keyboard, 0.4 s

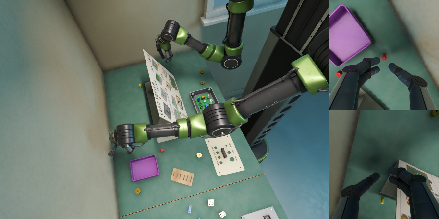R -71 803 855, 0 100 0, 68 0 -73, 18, tips 0 -18 146, 12 17 146, -12 17 146. L -266 860 320, 0 100 0, -89 0 45, 18, tips 0 18 146, 12 -17 147, -12 -17 146. Base. Camera 926, -8 85 52, 100 9 0

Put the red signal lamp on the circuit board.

R> x1 L> a1 f21 x1
